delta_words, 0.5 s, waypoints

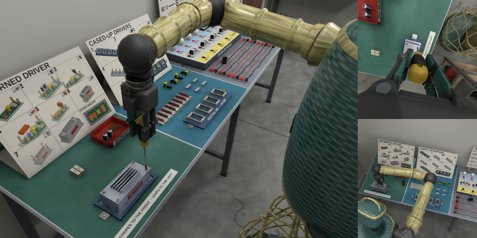R -88 511 587, 0 100 0, 85 0 -53, 31. Base. Camera 726, 2 62 78, 100 -3 0

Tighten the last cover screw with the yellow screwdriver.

R up 16 ccw 15 close 5 B500500500
